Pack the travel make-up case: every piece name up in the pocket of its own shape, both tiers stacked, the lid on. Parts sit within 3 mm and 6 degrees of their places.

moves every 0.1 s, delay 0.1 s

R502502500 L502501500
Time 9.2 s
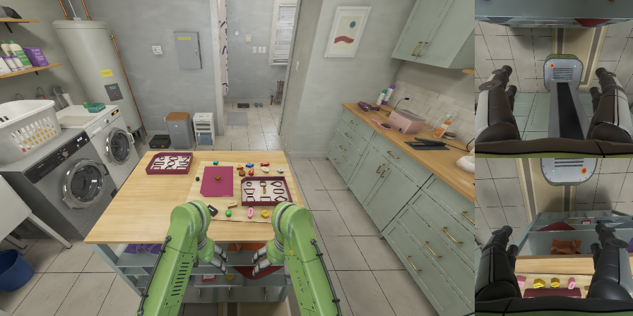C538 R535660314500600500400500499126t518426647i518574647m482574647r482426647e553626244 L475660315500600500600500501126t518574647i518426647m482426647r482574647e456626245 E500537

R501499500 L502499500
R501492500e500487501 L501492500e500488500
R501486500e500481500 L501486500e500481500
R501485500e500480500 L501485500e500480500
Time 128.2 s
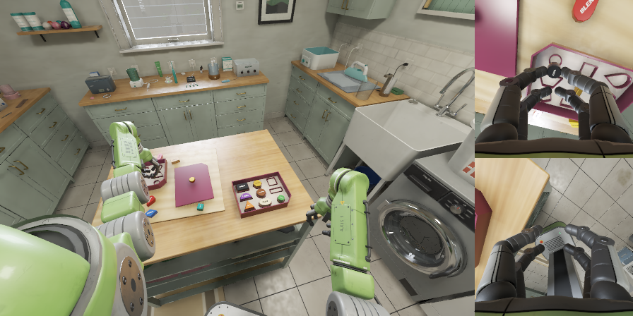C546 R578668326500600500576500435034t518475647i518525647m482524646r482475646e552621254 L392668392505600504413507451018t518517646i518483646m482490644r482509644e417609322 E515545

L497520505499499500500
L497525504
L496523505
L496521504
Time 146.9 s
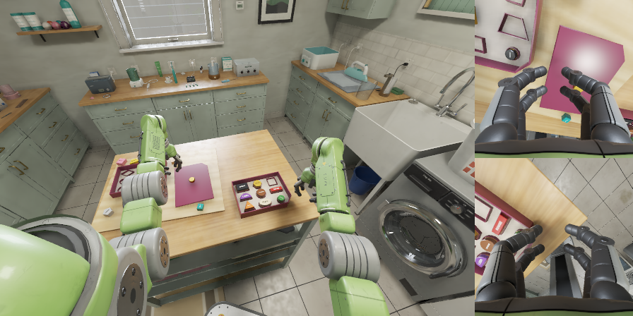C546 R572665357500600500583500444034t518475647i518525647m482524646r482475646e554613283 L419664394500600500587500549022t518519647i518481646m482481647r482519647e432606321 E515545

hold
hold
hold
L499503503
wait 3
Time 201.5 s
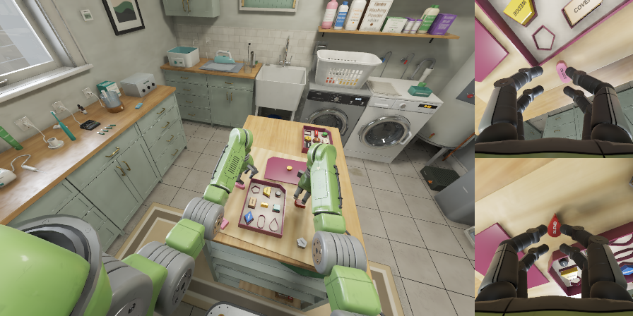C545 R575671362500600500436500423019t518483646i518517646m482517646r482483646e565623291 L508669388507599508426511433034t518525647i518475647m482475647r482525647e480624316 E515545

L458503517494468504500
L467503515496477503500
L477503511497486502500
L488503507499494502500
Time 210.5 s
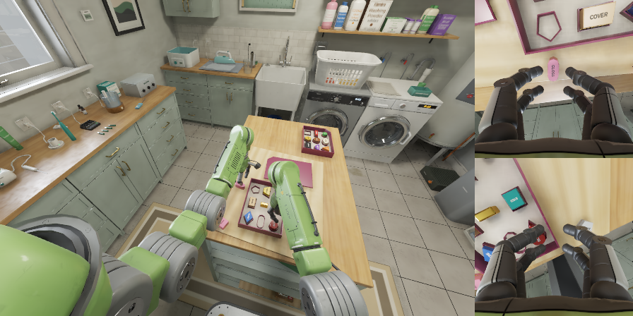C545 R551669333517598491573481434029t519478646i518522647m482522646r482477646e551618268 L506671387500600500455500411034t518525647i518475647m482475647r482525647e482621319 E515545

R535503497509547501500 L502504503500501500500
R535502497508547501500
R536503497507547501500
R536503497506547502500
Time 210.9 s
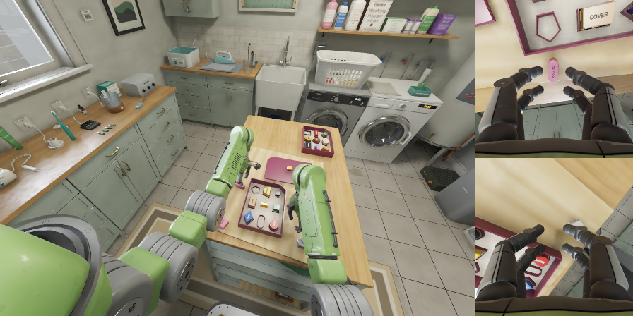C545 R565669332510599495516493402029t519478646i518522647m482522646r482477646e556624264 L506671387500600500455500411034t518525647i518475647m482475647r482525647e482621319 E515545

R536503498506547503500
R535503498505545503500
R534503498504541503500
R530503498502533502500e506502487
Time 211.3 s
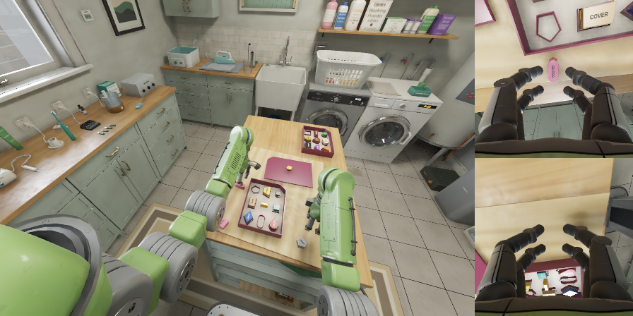C545 R579669330503600499453500412029t519478646i518522647m482522646r482477646e561629263 L506671387500600500455500411034t518525647i518475647m482475647r482525647e482621319 E515545

R524502499501524502500e503499488
R517502500501515501500e501499488
R510504500501508500500e499501488
R505503501e497500488 L502503504
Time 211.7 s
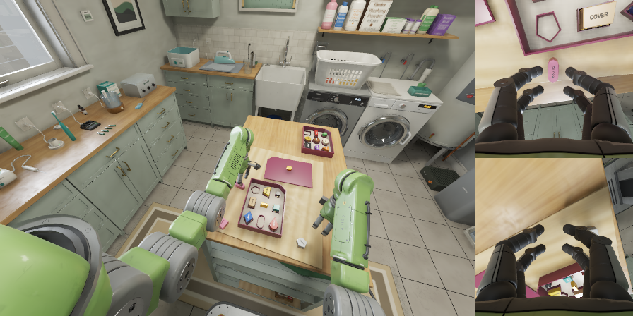C545 R587669329500600500428501431029t519478646i518522647m482522646r482477646e564630263 L506672387500600500455500411034t518525647i518475647m482475647r482525647e481622319 E515545

Re496500488
R502503502
hold
hold
hold
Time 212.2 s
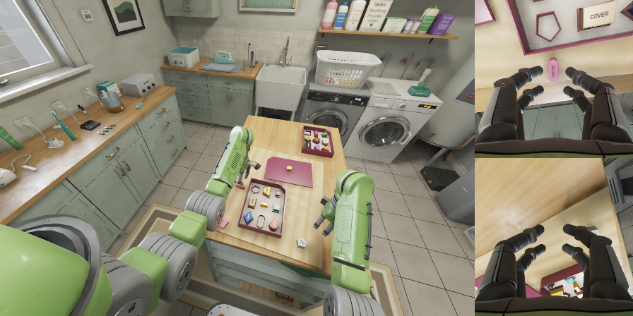C545 R587669329501600501427501431029t519478646i518522647m482522646r482477646e565630263 L506672387500600500455500411034t518525647i518475647m482475647r482525647e482621319 E515545

hold
L502513504t500499500
L503522505
L503527504
L503524504
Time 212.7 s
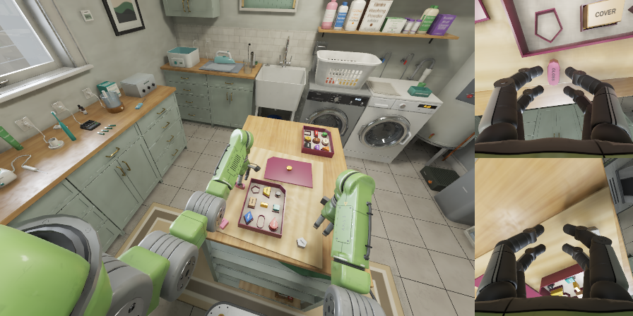C545 R587669329501600501427501431029t519478646i518522647m482522646r482477646e565630263 L506676387500600500455500411034t518525647i518475647m482475647r482525647e482622319 E515545

L502519504
L502513504
L502509503
hold
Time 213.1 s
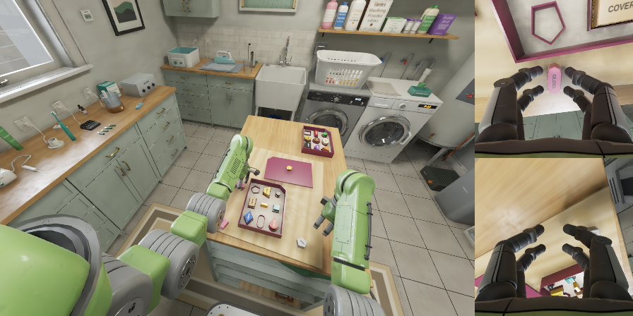C545 R587669329501600501427501431029t519478646i518522647m482522646r482477646e565630263 L506682387500600500455500411033t518524647i518475647m482475647r482525647e481624319 E515545

hold
hold
L502503504t500494500i500506500m500505500r500495500
hold
Lt500494500i500506500m500505500r500495500
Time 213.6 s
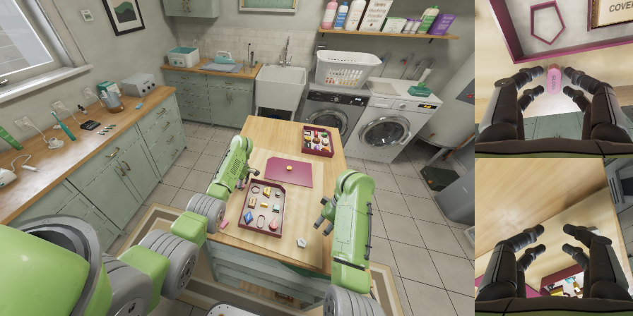C545 R587669329501600501427501431029t519478646i518522647m482522646r482477646e565630263 L506683387500600500455500411028t518522647i518477647m482477647r482523647e481624319 E515545

Lt500495500i500506500m500505500r500495500
Lm500505500r500495500
Lt500498499i500502499m500501499r500499499
Lt500496498i500506497m500505498r500495498
hold
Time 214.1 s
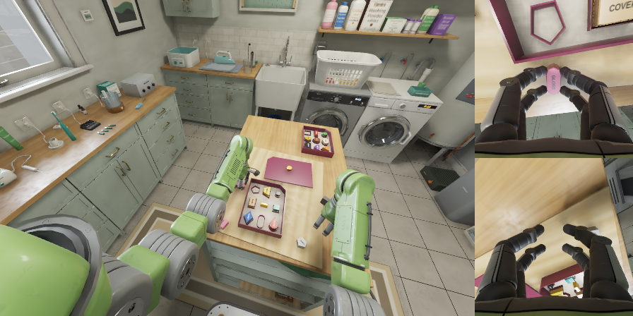C545 R587669329501600501427501431029t519478646i518522647m482522646r482477646e565630263 L506683387500600500455500411019t518517647i518482647m482481647r482518647e481624319 E515545

L502500504
L502495504
L502487503
L503480503
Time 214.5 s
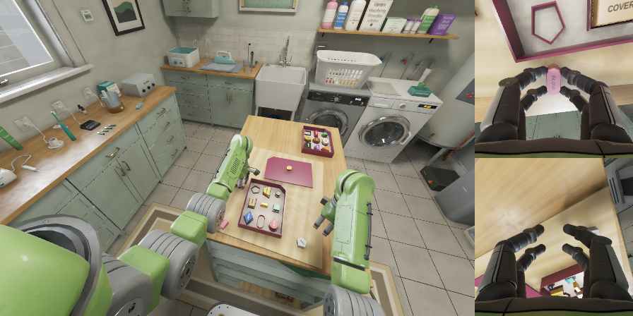C545 R587669329501600501427501431029t519478646i518522647m482522646r482477646e565630263 L506681387500600500455500411018t518517646i518483646m482482646r482518646e481624319 E515545

L504476500500503500500
L506479494499508500500
L510486485499516500500
L514494476499525501500t500495498i500506498
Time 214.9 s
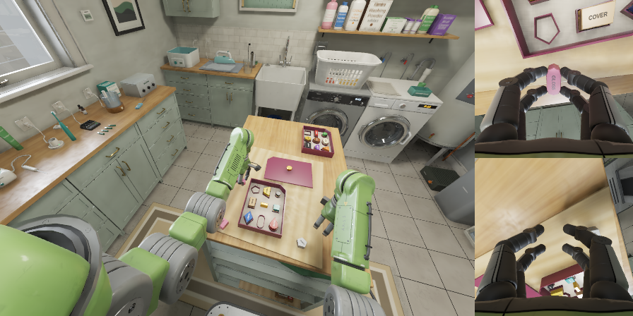C545 R587669329501600501427501431029t519478646i518522647m482522646r482477646e565630263 L507671386500600500450500413018t518517646i518483646m482482646r482518646e482622318 E515545

L518501466499534501500
L522502457499541500500m500505499
L525503452499545500500t500496499
L526503449500547500500
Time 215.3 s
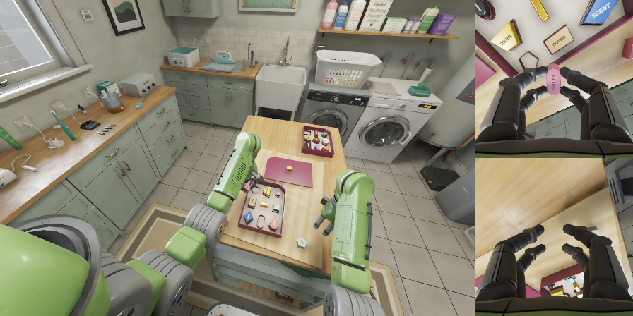C545 R587669329501600501427501431029t519478646i518522647m482522646r482477646e565630263 L513669372500600500418500443017t518516646i518483646m482482646r482518646e482626308 E515545

L525503450499544501500
L524503453499540501500
L521503460499532500500
L518503468499524500500
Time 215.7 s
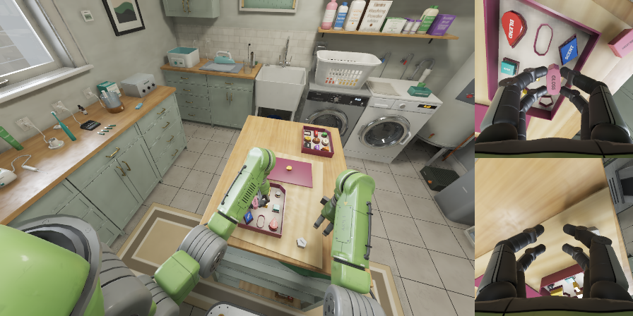C545 R587669329501600501427501431029t519478646i518522647m482522646r482477646e565630263 L523669351500600501400500501018t518516646i518483646m482482646r482518646e482628294 E515545

L513503479499515500500
L508503488499507500500
L505503496499502500500
hold
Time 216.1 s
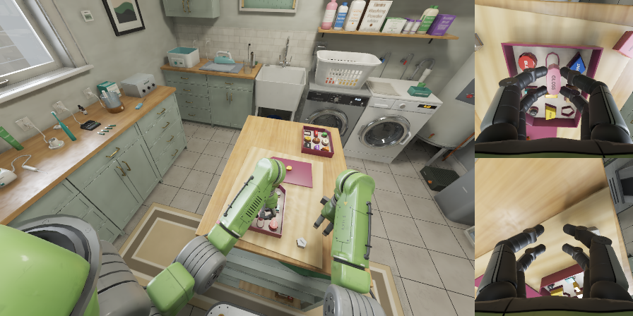C545 R587669329501600501427501431029t519478646i518522647m482522646r482477646e565630263 L528669341500600500403500525018t518516647i518483646m482482646r482518646e482629288 E515545

L502503502
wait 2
L502503501
hold
Re496501487 L502507501500501501500e492497487
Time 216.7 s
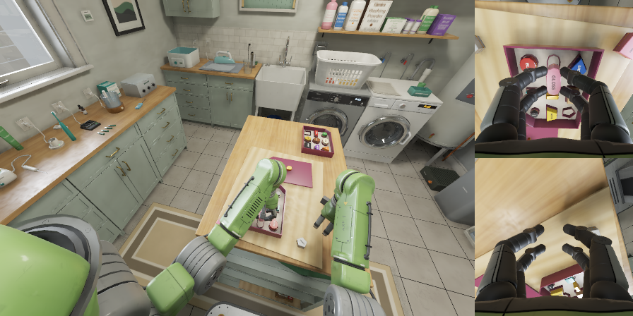C545 R587669329501600501427501431029t519478646i518522647m482522646r482477646e565630263 L528669340500600500403500525018t518516647i518483646m482482646r482518646e482629288 E515545

L502514499501503501500e491502485
L502519498501503501500e491506484
L502518499
L502512501500501500500
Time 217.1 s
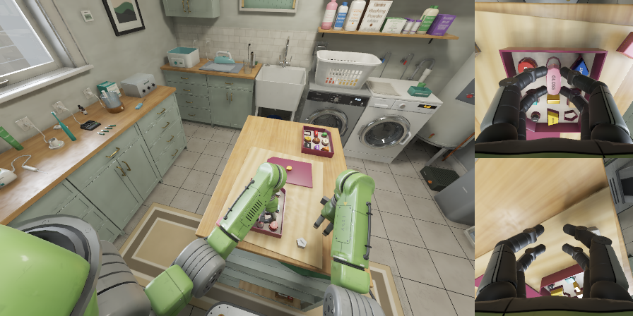C545 R587669329501600501427501431029t519478646i518522647m482522646r482477646e565630263 L528673339499600501404499528018t518516647i518483646m482482646r482518646e481629286 E515545

L502508502
hold
hold
hold
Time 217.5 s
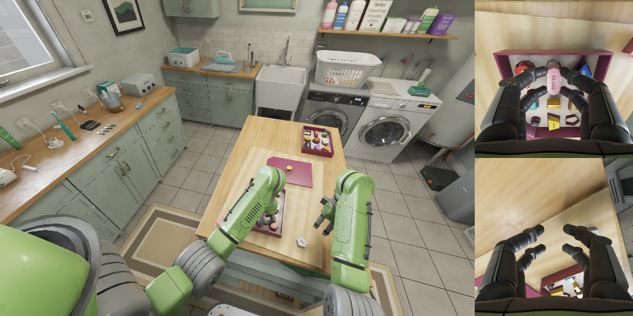C545 R587669329501600501427501431029t519478646i518522647m482522646r482477646e565630263 L528676339499600501404499529018t518516647i518483646m482482646r482518646e481631286 E515545

hold
L502503501
hold
L502503502
L502503502
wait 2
L502508502
L502513502501500500500
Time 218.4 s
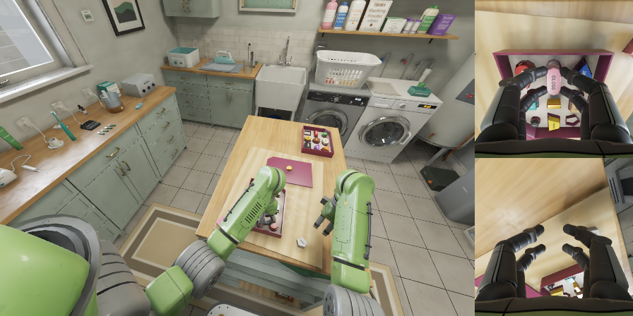C545 R587669329501600501427501431029t519478646i518522647m482522646r482477646e565630263 L528676339499600501404499529018t518516647i518483646m482482646r482518646e481631286 E515545

L502514502
L502511502
L502508502
hold
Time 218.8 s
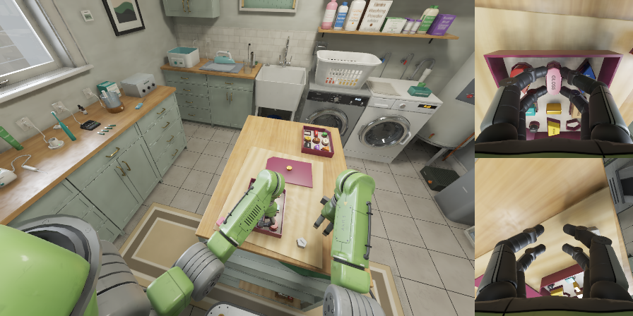C545 R587669329501600501427501431029t519478646i518522647m482522646r482477646e565630263 L528680339499600502404499529018t518516647i518483646m482482646r482518646e481633285 E515545

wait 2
Lt500498499i500503499m500502499r500497499
Lt500501500i500501500m500501500r500499500
Li500499500m500499500r500501500
Lt500502500i500498500m500498500r500502500
Lt500502500i500497500m500497500r500502500
Lt500502500r500502500
L501503501t500503500m500499500
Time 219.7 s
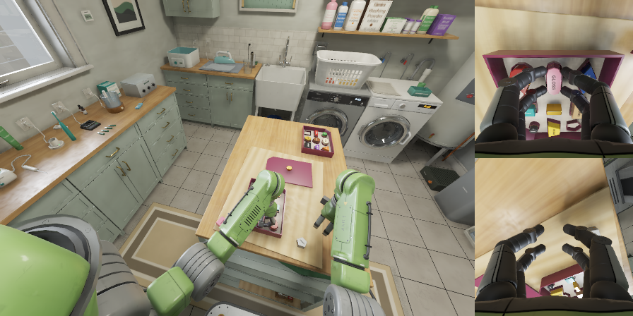C545 R587669329501600501427501431029t519478646i518522647m482522646r482477646e565630263 L528680340500600502404499529023t518519647i518480646m482480646r482520646e481633285 E515545

Lt500502500
L502500501
L502494502i500499500m500499500
L502486502
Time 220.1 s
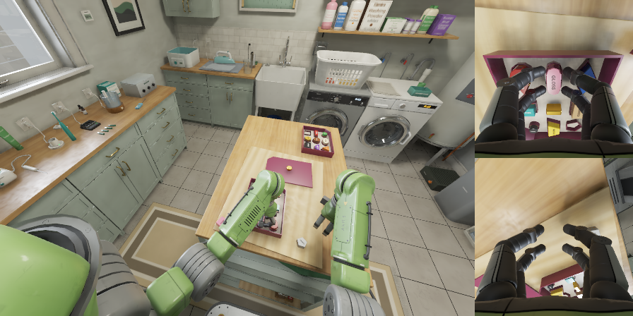C545 R587669329501600501427501431029t519478646i518522647m482522646r482477646e565630263 L528680339500600502404499529026t518521647i518479646m482479646r482521646e481633285 E515545

L501479502499501500500
R498503501499499501500 L500479502499505500500
R492503501499497501500 L498484503500512500500
R481503498500493500500 L496492503500521501500
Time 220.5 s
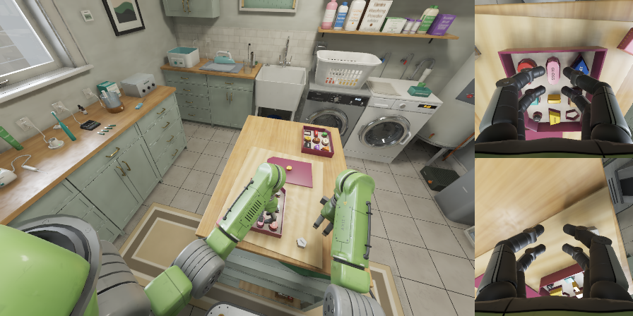C545 R586669329500600500428500431029t519478646i518522647m482522646r482477646e565630263 L528671340500600501406500533027t518521647i518478646m482478646r482521646e481629286 E515545

R468502492500489500500 L493497504500530501500
R461503485499488501500 L490501505499538501500
R460503480499489501500 L487502506499544501500
R469505481499492501500 L486503506499547501500
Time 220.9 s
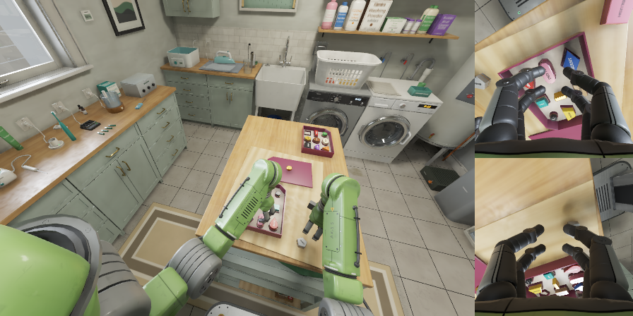C545 R573669324500600500439500421029t519478646i518522647m482522646r482477646e560630258 L524669341500600501430499571027t518521647i518478646m482478646r482521646e479626285 E515545

R482508486 L487503506500548501500
R492509493 L488503507500548501500
R498509499 L488503507500548501500
L487502507499548500500e487496486
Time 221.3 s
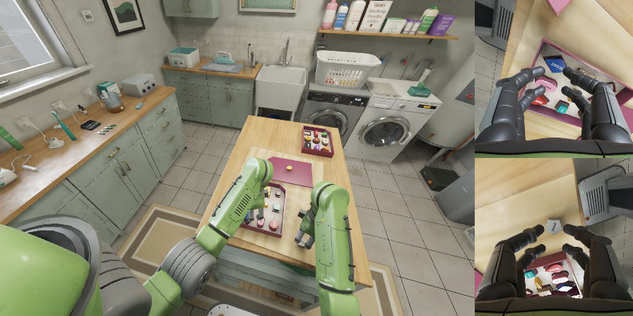C545 R566671319500600499443499418029t519478646i518522647m482522646r482477646e558632251 L518669343500600501490499600027t518521647i518478646m482478646r482521646e477623285 E515545

Re497491482 L487503506499548500500e488501487
Re497491482 L487502506500546500500e488503486
L487503505500542501500e489502486
L489502505500535501500e490500486
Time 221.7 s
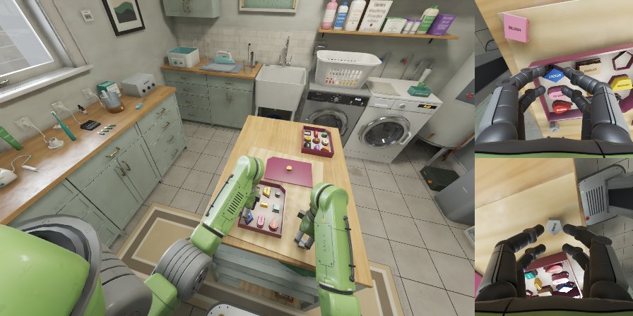C545 R566672319500600499443499418029t519478646i518522647m482522646r482477646e558631250 L511670344500600500553500585027t518521647i518478646m482478646r482521646e474623284 E515545

L492503505500527500500e491502487
L495504505500517500500
L497508504500509500500
L500509503
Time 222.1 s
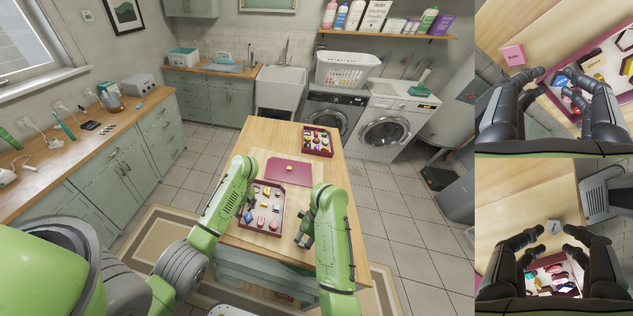C545 R566672319500600499443499418029t519478646i518522647m482522646r482477646e558631250 L507670346500600500578500562027t518521647i518478646m482478646r482521646e473623284 E515545

L501508501
L502505501
hold
L502503502
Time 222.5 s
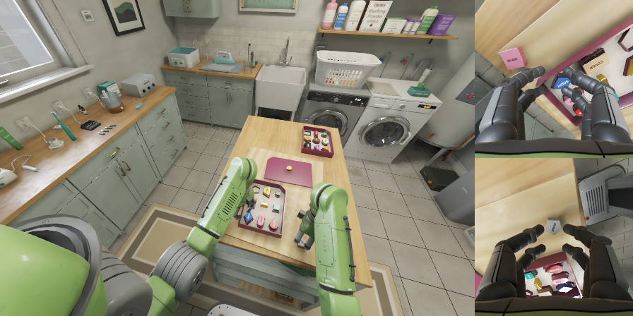C545 R566672319500600499443499418029t519478646i518522647m482522646r482477646e558631250 L507672346500600500579499561027t518521647i518478646m482478646r482521646e472624283 E515545

hold
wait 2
R501512501501501500500t500496500i500504500m500505500r500496500
R502522501
R502526500501501500500
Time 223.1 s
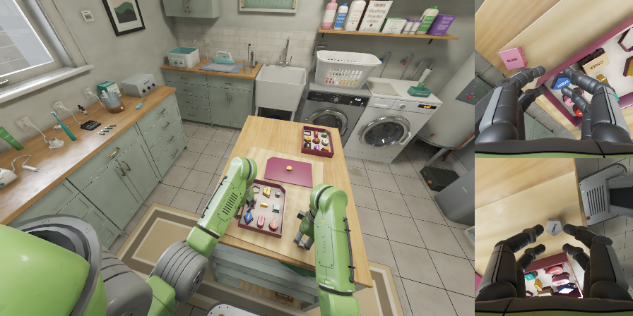C545 R566674319500600500442500418032t519476647i518524647m482524646r482476646e558632250 L507672346500600500579499561027t518521647i518478646m482478646r482521646e472624283 E515545

R502523501
R501518501
R501513502
R501508502
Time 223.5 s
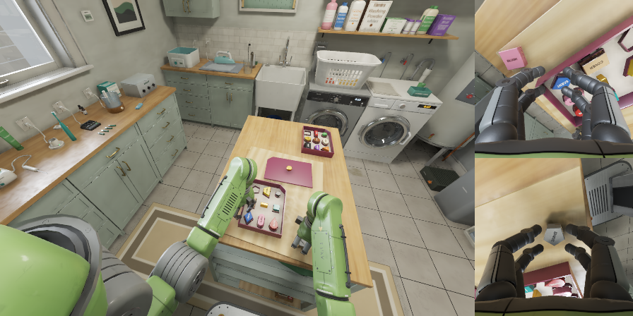C545 R566682318500600500442500419037t519474647i518526647m482527646r482474646e557636248 L507672346500600500579499561027t518521647i518478646m482478646r482521646e472624283 E515545

R501505502
hold
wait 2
Rt500505500i500494500m500496500r500504500
hold
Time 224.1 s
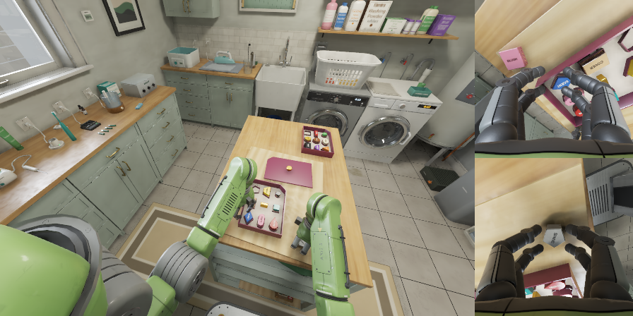C545 R566683319500600501442501419037t519474647i518526647m482527646r482474646e557637248 L507672346500600500579499561027t518521647i518478646m482478646r482521646e472624283 E515545

Rt500505500i500494500m500496500r500504500
Rt500505500i500494499m500496500r500504500
Rt500505500i500494499m500496500r500504500
Rt500505500i500494500m500496500r500504500
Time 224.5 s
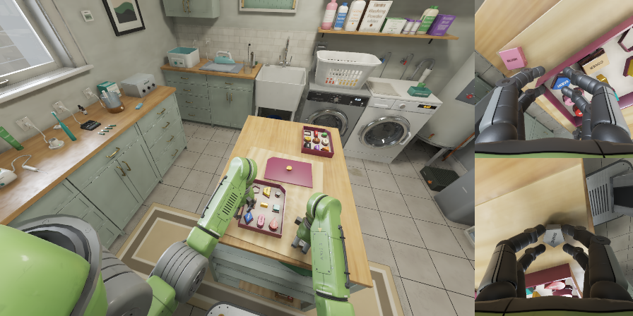C545 R566683319500600501442501419024t519480647i518520647m482523646r482478646e557637248 L507672346500600500579499561027t518521647i518478646m482478646r482521646e472624283 E515545

Rt500499500i500499500m500496500r500504500
Rm500496500r500504500
Ri500500499m500496500r500504500
Rm500496500r500504500
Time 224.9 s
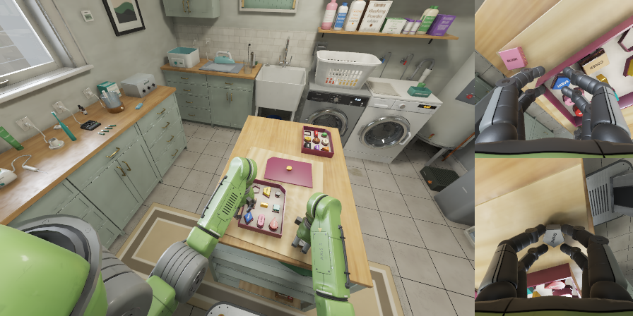C545 R566683319500600501442501419024t519480647i518519647m482518646r482483646e557637248 L507672346500600500579499561027t518521647i518478646m482478646r482521646e472624283 E515545

Rm500496500r500504500
Rm500496500r500504500
Rm500496500r500504500
Rm500496500r500504500
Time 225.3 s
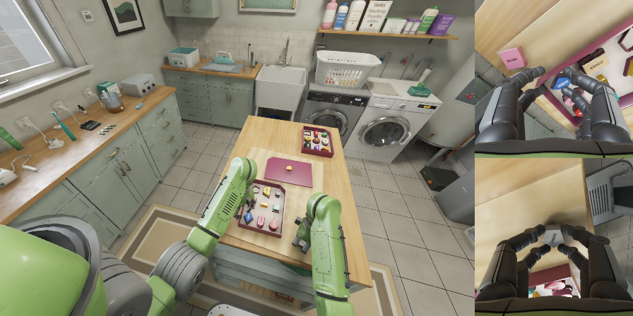C545 R566683319500600501442501419024t519479647i518520647m482513646r482487646e557637248 L507672346500600500579499561027t518521647i518478646m482478646r482521646e472624283 E515545

Rm500496500r500505500
Rm500496500r500505500
Rm500495500r500505500
Rt500502500i500499500m500499500r500501500
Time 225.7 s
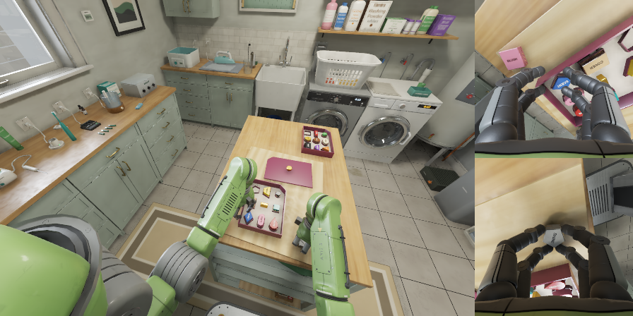C545 R566683319500600501442501419024t519480647i518520647m482509647r482491647e557637248 L507672346500600500579499561027t518521647i518478646m482478646r482521646e472624283 E515545

Rt500505498i500493498m500495497r500505497
Rm500495497r500505497
R501499501 L502501502
R501493501m500497499r500504499 L502497502
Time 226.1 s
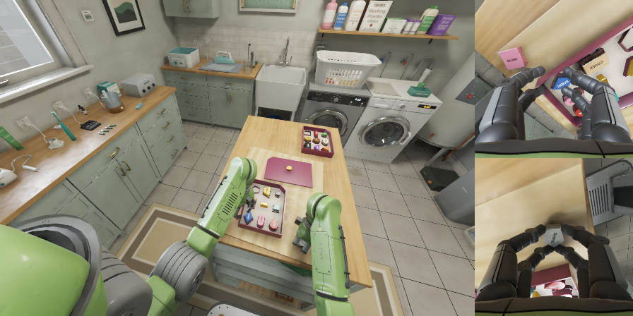C545 R566683319500600501442501419022t519481646i518519647m482507646r482494646e557637248 L507672346500600500579499561027t518521647i518478646m482478646r482521646e472624283 E515545

R501484502 L502493502
R502475502r500503499 L502489502
R501470506 L502489502
R499471512 L502492502499500501500
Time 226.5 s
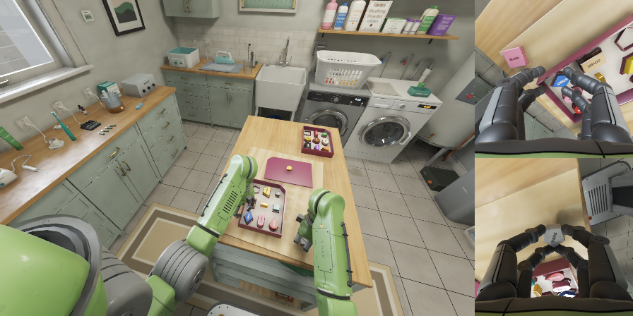C545 R566676319500600501442501419022t519481646i518519647m482507646r482494646e557634248 L507669346500600501579499561027t518521647i518478646m482478646r482521646e472623283 E515545

R496478524501499500500t499505499i500493498m500496499r500504499e499480507 L502497502e495497489
R494489536502498500500i500492497r500504498 Le496502490
R491497550503498501500i500491497m500495498
R489502561503497501500
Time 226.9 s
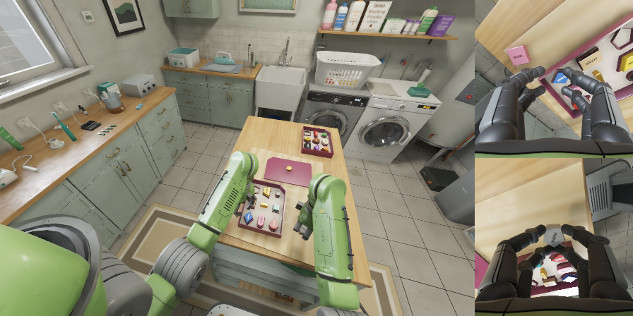C545 R564666327500600502443502418022t518481646i518519647m482507646r482494646e558627257 L507666346500600500579500561027t518521647i518478646m482478646r482521646e473622285 E515545

R487502568504497501500i500492498
R486504570505497500500 L502502502
R486504569505497500500
R487504567505497501500
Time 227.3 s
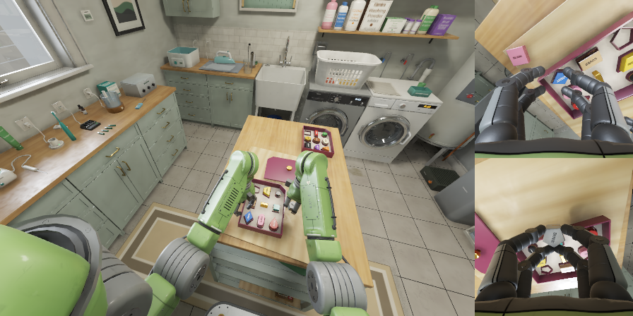C545 R558665352499600506446505416022t518481647i518518646m482507646r482494646e557625278 L507666346500600500579500561027t518521647i518478646m482478646r482521646e473622284 E515545

R488503561504498501500
R491503551504498501500
R494503537
R497504523
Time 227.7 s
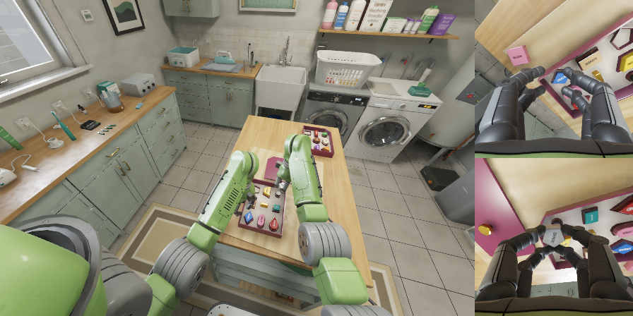C545 R553665375498600510449507414022t518481647i518518647m482507646r482494646e556617297 L507665345500600500579500561027t518521647i518478646m482478646r482521646e473622284 E515545

R499504513
Rm500497499r500503499
R501503504501500500500t500505499i500494498m500498500r500502500
hold
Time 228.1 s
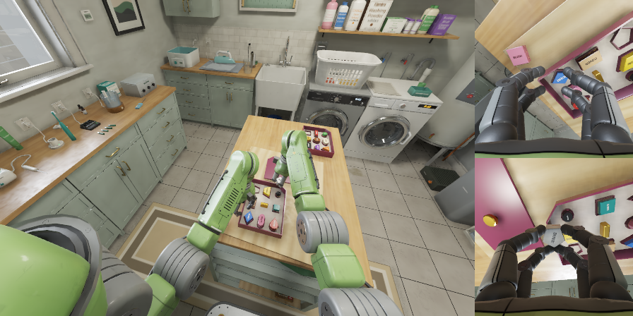C545 R552665381498599511450509414022t518481647i518518647m482507646r482494646e555614301 L507665345500600500579500561027t518521647i518478646m482478646r482521646e473622284 E515545

hold
Rt500505498m500497499r500503499
hold
B499498505
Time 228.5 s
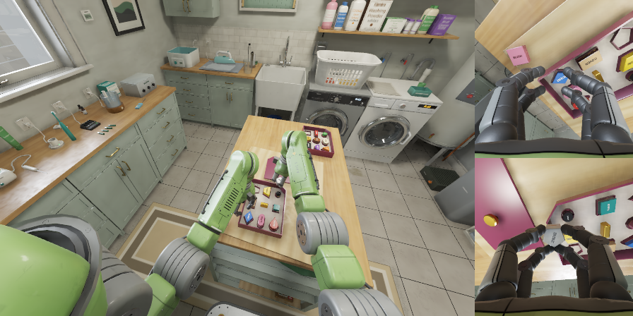C545 R552665381498599512450509414022t519481647i518519647m482507647r482494647e555614301 L507665345500600500579500561027t518521647i518478646m482478646r482521646e473622284 E515545

B497493518
B494485537
B492478553
B491475562
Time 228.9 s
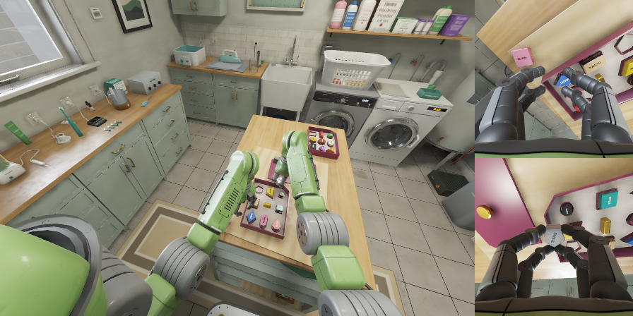C546 R553666379498599512450509414022t519481647i518519647m482507647r482494647e558614298 L508666344500600499579500561027t518521647i518478646m482478646r482521646e475621281 E515545

R507500495 B490475563
R506499494 B491477556
B492483540
B495492518
